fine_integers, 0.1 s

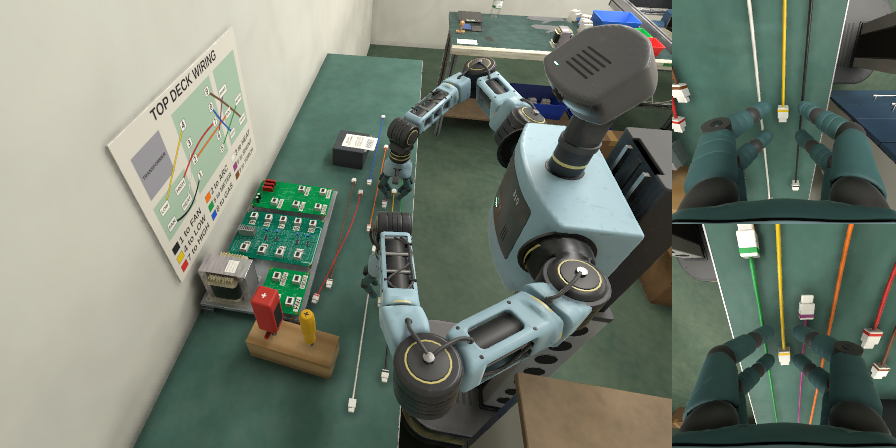R 354 -282 29, 0 0 -100, 100 -3 0, 18, tips 19 -17 131, 19 17 131, -19 18 131, -19 -19 131. L 356 105 53, 0 0 -100, -100 1 0, 26, tips 19 21 131, 19 -21 131, -19 -21 131, -19 21 131. Base. Camera 379 620 822, 12 -67 -73, -98 -18 0
35382,-28221,2919,22471,21906,-38,1821,1857,-1747,13111,1857,1694,13092,-1857,1810,13090,-1857,-1871,13114,35585,10548,5310,-22098,22330,17,2555,1857,2122,13115,1857,-2053,13123,-1857,-2054,13123,-1857,2086,13127,0,0,0

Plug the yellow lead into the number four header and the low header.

35380,-28228,3123,22476,21917,-32,1923,1857,-1783,13108,1857,1766,13123,-1857,1882,13112,-1857,-1867,13152,35569,10557,5319,-22102,22333,13,2575,1857,2099,13143,1857,-2083,13131,-1857,-2084,13131,-1857,2116,13135,-4,-14,0
